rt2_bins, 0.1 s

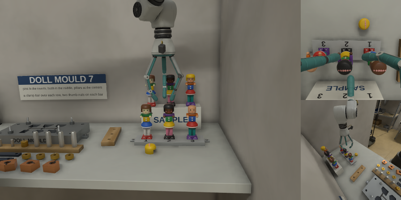R 308 -564 177, 1 0 -100, 74 67 1, 48, tips 0 -31 200, 27 16 199, -26 15 199. Base. Camera -541 -339 344, 96 -20 -20, -21 -98 -3

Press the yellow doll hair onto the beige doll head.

0 118 139 114 128 128 111 185 128 128 128 128 128 128 128 128 128 128 128 128
